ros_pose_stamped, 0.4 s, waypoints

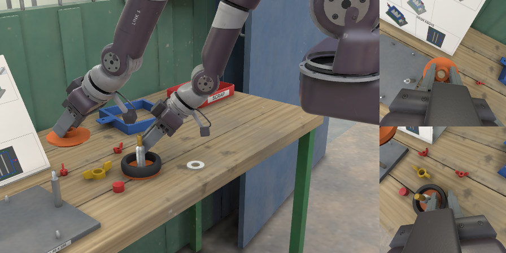R 531 92 853, 59 35 -73, 51 -86 0, 26. L 610 264 949, 68 8 -73, 12 -99 0, 35. Base. Camera -71 905 1312, 46 -80 -38, -87 -50 -1
right_pose: {position: {x: 0.5311, y: 0.0921, z: 0.8535}, orientation: {x: -0.897, y: -0.246, z: -0.354, w: 0.096}}
right_gripper: {position: 0.0264}
left_pose: {position: {x: 0.6101, y: 0.2635, z: 0.9486}, orientation: {x: -0.928, y: -0.058, z: -0.368, w: 0.021}}
left_gripper: {position: 0.0353}
base: {forward: 0.0000, left: 0.0000, turn_left: 0.000}

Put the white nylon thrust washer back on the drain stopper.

right_pose: {position: {x: 0.5058, y: 0.0786, z: 0.9289}, orientation: {x: -0.899, y: -0.241, z: -0.352, w: 0.093}}
right_gripper: {position: 0.0304}
left_pose: {position: {x: 0.5934, y: 0.2417, z: 0.9476}, orientation: {x: -0.928, y: -0.058, z: -0.367, w: 0.021}}
left_gripper: {position: 0.0251}
base: {forward: -0.0001, left: 0.0003, turn_left: 0.000}
